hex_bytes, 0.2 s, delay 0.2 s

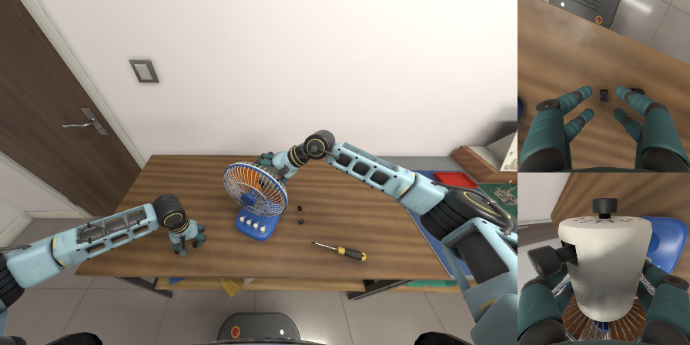R 19 447 398, -64 75 17, 68 65 -35, 81, tips 18 -47 131, 19 51 131, -19 50 132, -19 -47 132. L -241 628 240, 0 100 0, -94 0 -33, 30, tips 19 23 131, 19 -23 131, -19 -23 131, -19 22 131. Base. Head 0 47. Camera 680, 0 73 68, 100 0 0

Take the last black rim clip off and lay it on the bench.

7E28447CE83F97C9B467F800800800800800800800800800800800800800800800800800800BC0800800800800800800800800800800800800800800800800800
